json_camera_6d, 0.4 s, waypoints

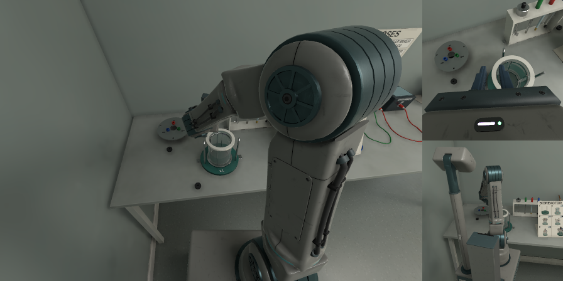R -18 -64 717, 10 -7 99, 99 10 -10, 26. Base. Camera 734, 0 -67 -74
{"arm": {"position": [-0.018, -0.064, 0.717], "rotation": [0.091, -0.993, -0.075, 0.990, 0.098, -0.097], "gripper": 0.026}, "base": [0.000, 0.000, 0.000]}

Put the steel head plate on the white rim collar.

{"arm": {"position": [-0.018, -0.063, 0.717], "rotation": [0.091, -0.993, -0.075, 0.990, 0.098, -0.098], "gripper": 0.026}, "base": [0.033, 0.000, 0.000]}
